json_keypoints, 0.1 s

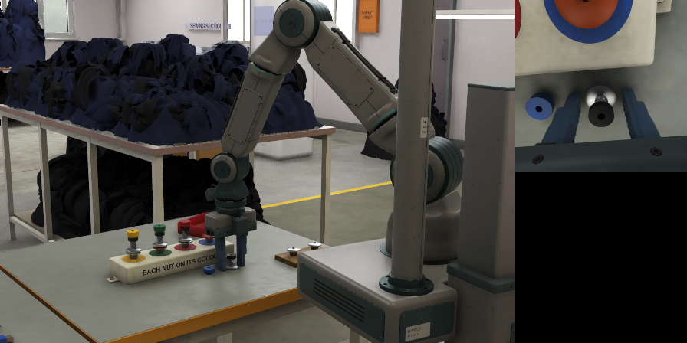R 435 233 832, 0 -1 -100, 18 -98 1, 42. Base. Camera -987 896 1373, 87 -45 -21, -46 -89 0
{"arm": {"points": [434.8, 233.6, 952.3, 428.8, 263.5, 832.1, 440.2, 202.3, 832.4]}, "base": [0.0, 0.0, 0.000]}

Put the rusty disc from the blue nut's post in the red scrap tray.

{"arm": {"points": [436.0, 234.0, 965.0, 430.0, 263.8, 844.9, 441.4, 202.5, 845.2]}}
